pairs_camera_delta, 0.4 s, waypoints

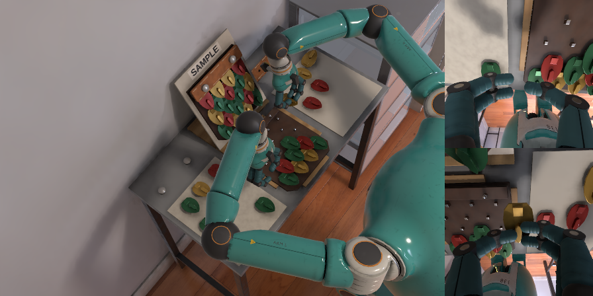R 206 -140 1718, 27 57 78, 61 -73 32, 4, tips 0 -11 129, 12 10 131, -12 10 131. L 131 76 1616, 26 57 78, 62 -72 32, 14, tips 0 16 129, 12 -15 131, -12 -15 131. Base. Camera 1546, -9 -46 -88

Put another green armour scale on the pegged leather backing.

R: position x=-41 y=+131 z=-61 rotation rx=+0.1 ry=+0.6 rz=+0.9 grip=-4 thumb thumb_x=+0 thumb_y=+12 thumb_z=-8 index index_x=+0 index_y=-10 index_z=-6 middle middle_x=+0 middle_y=-11 middle_z=-6 | L: position x=-122 y=+92 z=-26 rotation rx=-0.1 ry=+1.0 rz=+1.3 grip=-1 thumb thumb_x=+0 thumb_y=+0 thumb_z=+0 index index_x=+0 index_y=+1 index_z=+0 middle middle_x=+0 middle_y=+1 middle_z=+0 | base forward=+0 left=+0 turn_left=+0.0
